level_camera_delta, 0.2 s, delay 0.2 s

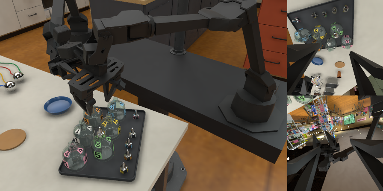R -172 357 620, 72 0 -69, 69 1 72, 66. L -118 364 464, -18 98 10, -53 -1 -85, 66. Camera 564, 0 59 81, 100 0 0

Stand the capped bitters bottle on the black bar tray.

L500497500500500500500
